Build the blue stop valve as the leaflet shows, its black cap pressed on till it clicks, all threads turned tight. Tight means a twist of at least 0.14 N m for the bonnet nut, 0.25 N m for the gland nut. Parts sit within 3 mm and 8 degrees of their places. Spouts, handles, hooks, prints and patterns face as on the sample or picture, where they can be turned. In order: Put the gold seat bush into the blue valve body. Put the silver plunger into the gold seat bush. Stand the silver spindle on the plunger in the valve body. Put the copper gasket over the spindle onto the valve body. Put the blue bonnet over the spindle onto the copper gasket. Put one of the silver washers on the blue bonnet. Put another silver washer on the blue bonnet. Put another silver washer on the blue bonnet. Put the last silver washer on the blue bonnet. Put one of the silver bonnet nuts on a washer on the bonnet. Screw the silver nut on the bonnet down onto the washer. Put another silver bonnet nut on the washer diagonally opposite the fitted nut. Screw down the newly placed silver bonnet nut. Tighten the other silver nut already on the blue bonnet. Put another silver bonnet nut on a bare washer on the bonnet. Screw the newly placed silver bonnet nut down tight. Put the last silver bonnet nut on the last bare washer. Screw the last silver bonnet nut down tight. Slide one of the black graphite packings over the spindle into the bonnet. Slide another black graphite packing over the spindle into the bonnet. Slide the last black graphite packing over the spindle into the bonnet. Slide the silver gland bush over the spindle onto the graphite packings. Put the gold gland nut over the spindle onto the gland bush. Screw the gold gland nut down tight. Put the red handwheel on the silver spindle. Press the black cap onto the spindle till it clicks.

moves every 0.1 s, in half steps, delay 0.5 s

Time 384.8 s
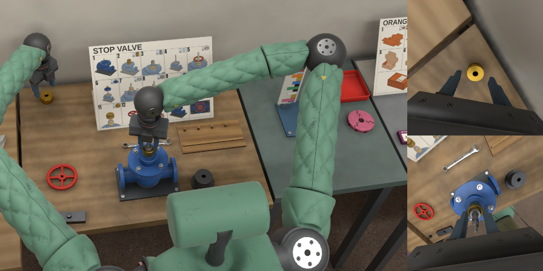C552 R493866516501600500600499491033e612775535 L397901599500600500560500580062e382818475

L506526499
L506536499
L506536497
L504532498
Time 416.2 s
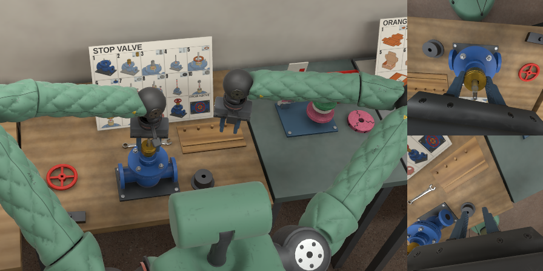C552 R555863536500600500600500491033e677793512 L493867516500600500404500528045e389768459

L500498498500618500500
L500498498500620500500e490542515
L500498498500620500500
L500498498500618500500e492540513
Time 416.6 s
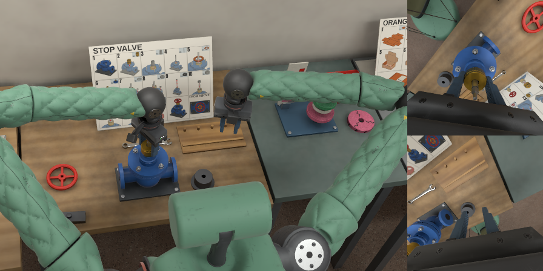C552 R555863536500600500600500491033e678793512 L492867516500600500448500585045e384777461

L500498498500618500500
L500498498500620500500e496538513
L499498496500618500500
L499498496500620500500e495536511
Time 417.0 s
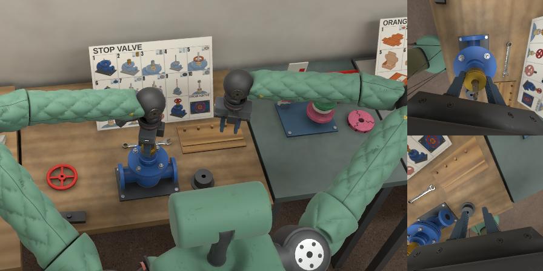C552 R555863536500600500600500491033e678793512 L492868516500600500530500595045e382784463

L499498496500620500500
L499498496500618500500e500532512
L499498496500618500500
L499498496500608500500
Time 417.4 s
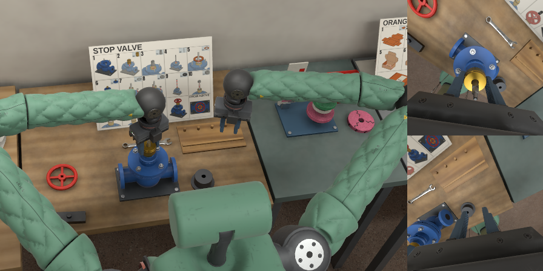C552 R555863535500600500600500491033e678793512 L493868516500600500591500541045e380791464

L499498496500590500500e501526510
L499498496500556500500
L499498496500522500500
hold
